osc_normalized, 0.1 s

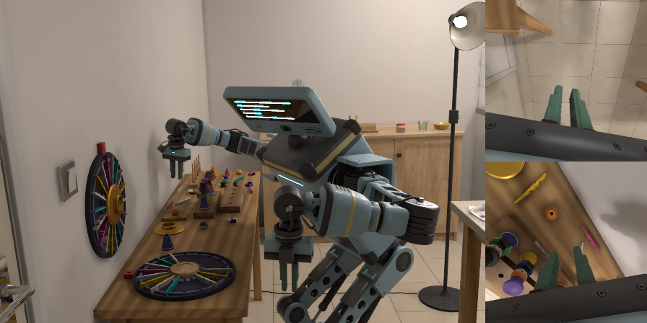R 422 -555 158, 5 -6 -100, 64 -76 8, 24. L 457 463 113, 1 -1 -100, -77 64 -1, 13. Base. Camera 990 1427 678, -39 -89 -23, -91 41 -5

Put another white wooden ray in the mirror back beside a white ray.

[-0.081, -0.119, -0.017, -0.007, -0.003, -0.042, 0.56, 0.000, 0.000, 0.000, 0.000, 0.000, 0.000, 0.76, 0.000, 0.000, 0.000]
